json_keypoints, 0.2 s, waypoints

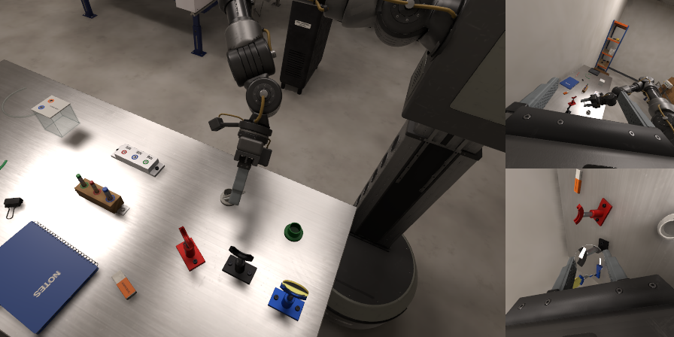R 440 -429 141, 76 10 -65, -61 -25 -75, 49. L 403 -73 540, 29 -94 -15, -95 -31 10, 110. Camera 748 -281 671, -58 -22 -78, -43 90 7
{"right": {"points": [349.4, -441.1, 218.6, 461.2, -420.3, 166.9, 419.1, -437.6, 115.0]}, "left": {"points": [368.3, 40.6, 558.9, 341.5, -92.7, 546.9, 464.6, -52.9, 533.7]}}

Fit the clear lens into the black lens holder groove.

{"right": {"points": [359.4, -431.3, 217.0, 472.2, -417.4, 166.7, 431.9, -422.3, 116.4]}, "left": {"points": [368.1, 40.8, 559.0, 341.3, -92.5, 547.1, 464.4, -52.6, 533.9]}}
